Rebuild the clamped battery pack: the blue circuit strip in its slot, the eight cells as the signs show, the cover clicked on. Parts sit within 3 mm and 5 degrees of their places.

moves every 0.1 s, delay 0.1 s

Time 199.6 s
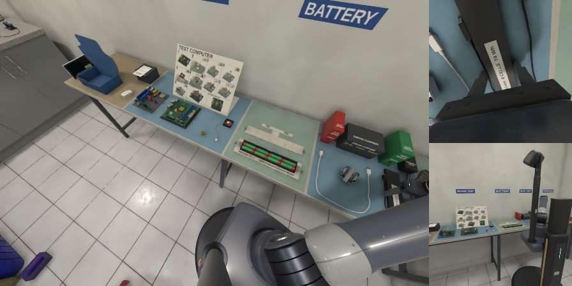C559 R698670282500600500588501453054e626576258 E536558

hold
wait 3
R499492500
R499483500
R499472500
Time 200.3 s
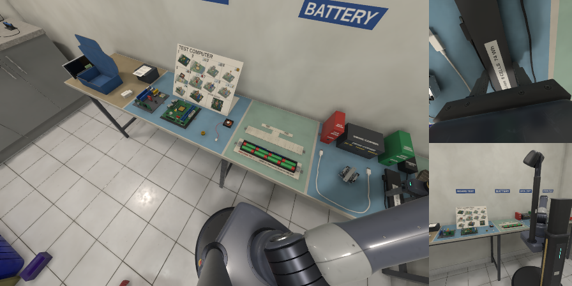C559 R698666282500600501588501453054e625574258 E536558

R498466500
R496466500500501500500
R491469502499503500500
R478478507499507500500
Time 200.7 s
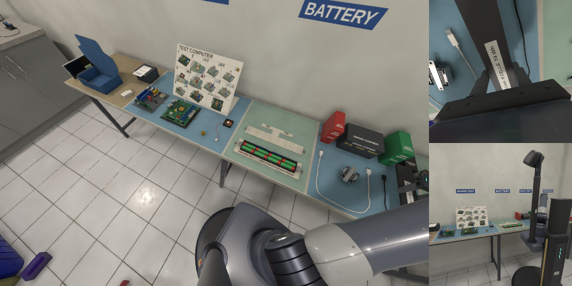C559 R696653283500600500587500451054e621567258 E536558

R465486511500511500500
R455493514500514500500
R450497516500516500500
R447499518500516500500
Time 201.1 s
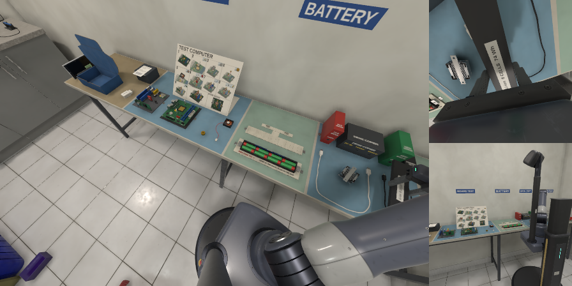C559 R679649289500600500576500435054e610554259 E536558

R447498517500516500500
R446498517500517500500
R446499517500517501500
R448499517500516501500
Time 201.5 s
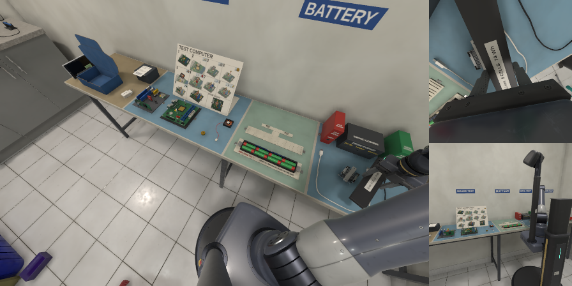C559 R656649296500600499557499418054e596544262 E536558

R448499517501517500500
R447498517501517500500
R446498517500517500500
R447499518500517501500
